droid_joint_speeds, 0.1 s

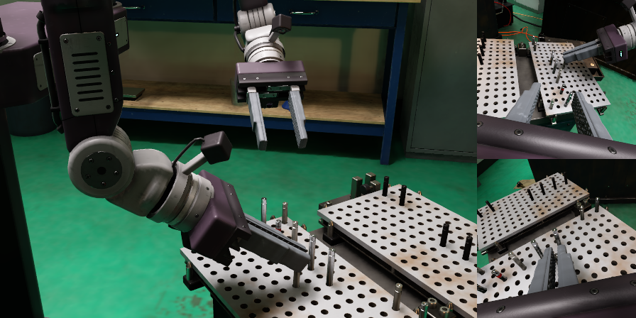R joints 31 68 109 124 53 5, 536 -274 81, 75 32 -57, 38 -93 -2, 7. L joints -7 60 105 107 55 16, 492 -71 151, 28 -82 -50, -95 -33 0, 50. Torso joints 702. Camera 578 -824 455, -18 89 -41, 98 20 0

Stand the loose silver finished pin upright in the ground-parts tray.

[0.00, 0.09, -0.01, 0.10, 0.08, -0.18, 1.00, 0.00, 0.00, 0.00, 0.00, 0.00, -0.01, 0.55, 0.001]
